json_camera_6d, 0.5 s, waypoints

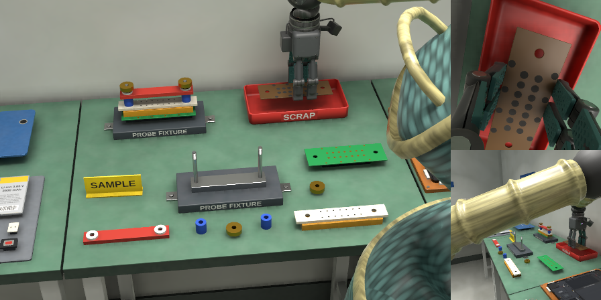R 170 -144 1661, 3 80 60, 9 60 -80, 55. Camera 963, -3 -79 -61
{"arm": {"position": [0.170, -0.144, 1.661], "rotation": [0.996, -0.077, 0.051, 0.087, 0.598, -0.797], "gripper": 0.055}}

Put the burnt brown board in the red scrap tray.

{"arm": {"position": [0.169, -0.143, 1.664], "rotation": [0.996, -0.078, 0.052, 0.088, 0.603, -0.793], "gripper": 0.049}}
